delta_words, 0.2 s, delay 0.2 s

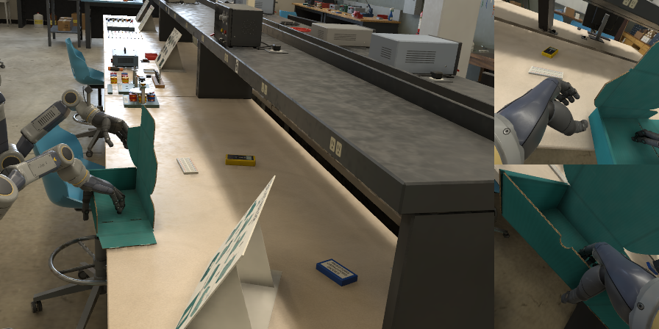R -394 732 1558, 7 100 4, 81 -8 59, 88, tips 15 -3 125, 21 100 126, 3 99 123, -12 91 122, -26 88 109. L -401 603 1852, 40 61 -69, -85 -3 -52, 49, tips 15 -15 125, 21 -79 125, 4 -79 125, -13 -79 122, -28 -81 109. Base. Camera 1623, 2 33 94, 100 -7 0

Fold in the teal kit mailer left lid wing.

R left 2 down 18 near 3 tipnear 2 tipleft 4 close 15t500500500i500499500m501490503r500500500l499503498 L right 34 up 8 away 15 tipnear 14 cw 8 tipright 6 open 1t500499500i500500500m500500500r500501500l500500500 B500500500
